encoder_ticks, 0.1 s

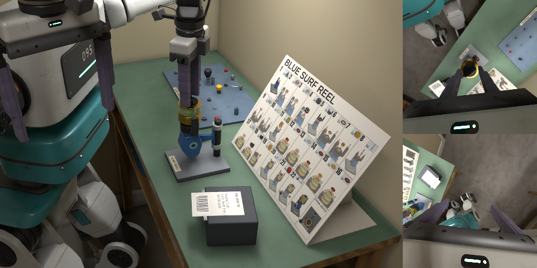R joints 164 61 -110 115 143 -115 100, 243 -278 405, 0 0 -100, -63 -78 0, 128. L joints 101 42 -78 124 108 -102 -105, 336 145 219, 0 0 -100, 16 99 0, 52. Torso joints 318. Base. Camera 552 -786 757, -16 81 -56, 98 20 1
3916,2742,795,3362,3673,738,3182,128,3192,2526,1166,3457,3272,893,855,52,318,0,0,2048

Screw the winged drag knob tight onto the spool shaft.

3916,2743,794,3363,3673,738,3182,128,3213,2529,1141,3457,3278,909,1140,52,319,0,0,2048
